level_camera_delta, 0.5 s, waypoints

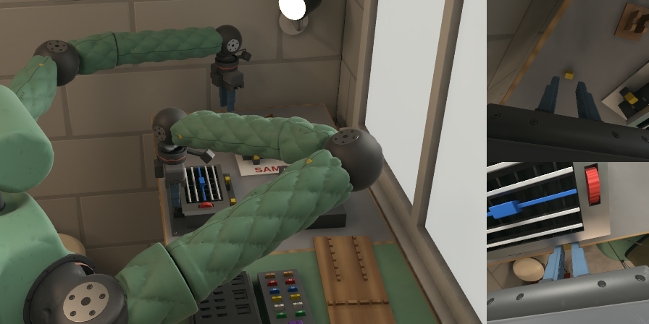R -159 1071 1510, 0 100 0, 15 0 -99, 13. L -40 1070 2004, 0 100 0, 57 0 -82, 28. Base. Camera 1127, 0 54 84, 100 -1 0

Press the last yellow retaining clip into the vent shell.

R500520500500501500487 L500500500500501500500 B500500500
